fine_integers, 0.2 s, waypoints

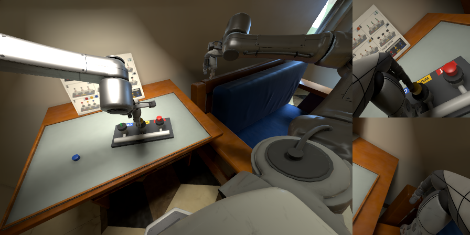R 568 -482 229, 0 0 -100, 97 -26 0, 29, tips 14 20 134, 17 82 135, 7 47 80, -11 43 71. L 524 -74 124, 1 -1 -100, -97 23 -1, 19, tips 15 -26 134, 16 -74 135, 7 -47 77, -11 -44 71. Base. Camera 125 -43 504, 62 -35 -70, -49 -87 0
56806,-48242,22874,24939,19069,45,2852,1352,1958,13369,1664,8192,13512,717,4669,7966,-1057,4343,7123,52369,-7442,12443,-19438,24605,-209,1877,1454,-2591,13380,1615,-7444,13462,689,-4732,7740,-1074,-4359,7073,0,0,0

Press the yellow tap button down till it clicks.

56895,-48247,22813,24941,19071,32,2854,1370,1880,13391,1666,8202,13512,718,4670,7977,-1058,4369,7061,52291,-7350,11181,-19467,24670,-14,1946,1440,-2605,13380,1648,-7466,13531,690,-4735,7931,-1073,-4370,7065,0,7,4
